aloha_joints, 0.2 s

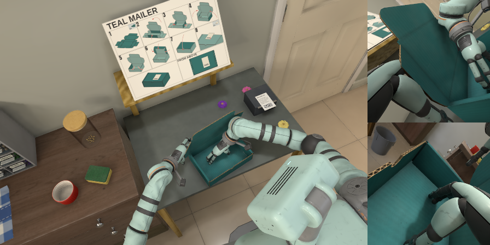R joints 62 27 -48 82 102 -79 -21, 504 17 773, 0 4 -100, -7 100 4, 81, tips 14 -10 103, 18 88 105, 3 85 106. L joints 36 55 -24 115 78 -46 9, 537 148 880, 31 -35 -88, -60 65 -47, 81, tips 13 11 103, 17 -89 104, 3 -90 105. Torso joints 178. Base. Camera 41 224 1876, 54 -10 -84, -35 -93 -12
[0.623, 0.962, -0.411, 2.004, 1.359, -0.810, 0.152, 1.00, 0.013, 0.011, 0.103, 0.017, -0.089, 0.104, 0.003, -0.090, 0.105, 1.080, 0.478, -0.833, 1.439, 1.787, -1.381, -0.372, 1.00, 0.014, -0.010, 0.103, 0.018, 0.088, 0.105, 0.003, 0.085, 0.106, 0.178, 0.000, 0.000, 0.000]

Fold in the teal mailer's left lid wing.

[0.652, 0.807, -0.420, 2.022, 0.999, -0.953, 0.500, 1.00, 0.013, 0.011, 0.103, 0.022, -0.096, 0.101, 0.003, -0.090, 0.105, 1.084, 0.469, -0.845, 1.422, 1.776, -1.385, -0.369, 1.00, 0.013, -0.006, 0.104, 0.018, 0.089, 0.104, 0.001, 0.090, 0.107, 0.177, 0.000, 0.000, 0.000]
